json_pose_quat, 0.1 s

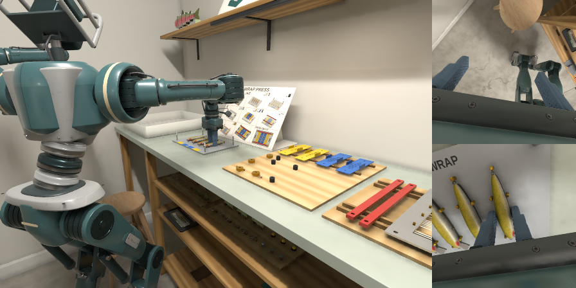R 451 -350 22, -1 1 -100, -61 -80 0, 26. L 365 370 235, 0 0 -100, 0 -100 0, 110. Base. Camera -576 -693 327, 92 29 -28, 29 -96 -3
{"right": {"position": [0.451, -0.350, 0.022], "rotation": [0.002, -0.947, 0.320, 0.003], "gripper": 0.026}, "left": {"position": [0.365, 0.370, 0.235], "rotation": [0.000, 1.000, 0.001, 0.000], "gripper": 0.110}, "base": [0.000, 0.000, 0.000]}

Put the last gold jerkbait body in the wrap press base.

{"right": {"rotation": [0.002, -0.948, 0.319, 0.004], "gripper": 0.036}, "left": {"position": [0.365, 0.370, 0.236]}}
